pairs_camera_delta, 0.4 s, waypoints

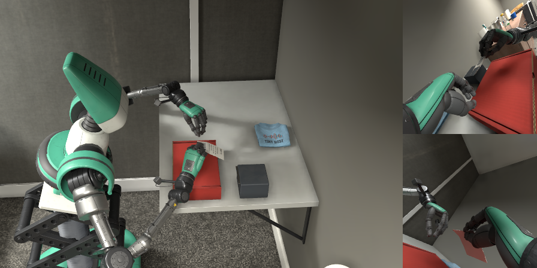R -9 58 1923, 39 -35 85, 10 -90 -42, 0, tips 15 41 124, 23 51 125, 6 52 125, -10 42 56, -22 42 51. L -14 -6 2070, 29 90 31, -65 -5 76, 6, tips 15 -36 124, 23 -57 126, 6 -57 125, -9 -40 66, -21 -39 60. Base. Camera 1381, 0 -79 -61

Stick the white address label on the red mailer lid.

R: position x=-21 y=-4 z=+14 rotation rx=+0.0 ry=-0.1 rz=-0.1 thumb thumb_x=+2 thumb_y=+15 thumb_z=-7 index index_x=-2 index_y=-8 index_z=-4 middle middle_x=-1 middle_y=-9 middle_z=-5 ring ring_x=+0 ring_y=+0 ring_z=+0 little little_x=+1 little_y=-1 little_z=+1 | L: position x=+0 y=+0 z=+0 grip=-1 thumb thumb_x=+0 thumb_y=+0 thumb_z=+0 index index_x=+0 index_y=+0 index_z=+0 middle middle_x=+0 middle_y=+0 middle_z=+0 ring ring_x=+0 ring_y=+0 ring_z=+0 little little_x=+0 little_y=+0 little_z=+0 | base forward=+0 left=+0 turn_left=+0.0
